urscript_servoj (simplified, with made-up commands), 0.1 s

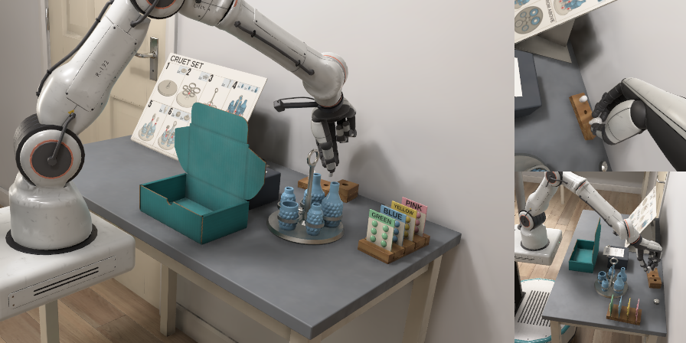R joints 24 27 92 38 46 -113, 728 -181 901, 21 -17 -96, 78 62 6, 11, tips 22 49 176, 34 81 178, 9 83 177, -14 60 80, -31 60 73. Torso joints 426. Base. Camera -476 -986 1388, 71 62 -35, 68 -73 8
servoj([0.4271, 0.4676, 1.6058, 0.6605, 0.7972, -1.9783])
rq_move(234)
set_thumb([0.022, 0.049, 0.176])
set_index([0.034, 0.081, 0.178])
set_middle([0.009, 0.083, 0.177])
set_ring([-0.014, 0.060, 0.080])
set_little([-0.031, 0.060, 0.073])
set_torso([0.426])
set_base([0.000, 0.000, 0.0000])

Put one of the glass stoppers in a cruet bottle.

servoj([0.5185, 0.3962, 1.6441, 0.6118, 0.8996, -2.0405])
rq_move(255)
set_thumb([0.024, 0.067, 0.171])
set_index([0.033, 0.073, 0.175])
set_middle([0.009, 0.075, 0.174])
set_ring([-0.015, 0.062, 0.079])
set_little([-0.031, 0.060, 0.072])
